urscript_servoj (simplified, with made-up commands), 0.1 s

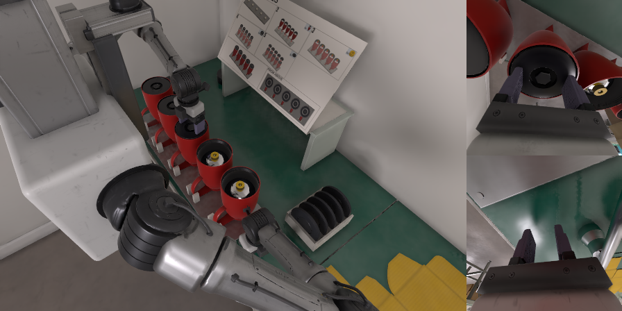R joints 58 56 -110 128 44 -68 3, 280 -240 801, 0 0 -100, 99 -15 0, 36. L joints 98 49 -121 138 75 -69 -78, 333 197 978, -1 0 -100, 21 -98 0, 71. Torso joints 393. Base. Camera 19 -471 1691, 38 50 -78, 80 -59 0
right: servoj([1.0092, 0.9824, -1.9235, 2.2345, 0.7622, -1.1868, 0.0601])
right: rq_move(157)
left: servoj([1.7191, 0.8505, -2.1187, 2.4048, 1.3159, -1.2090, -1.3605])
left: rq_move(63)
set_torso([0.393])
set_base([0.000, 0.000, 0.0000])

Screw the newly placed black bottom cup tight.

right: servoj([1.0084, 0.9823, -1.9240, 2.2337, 0.7614, -1.1861, 0.0600])
left: servoj([1.6695, 0.8661, -2.0637, 2.4066, 1.3031, -1.2497, -0.8522])
set_base([0.000, 0.000, 0.0002])
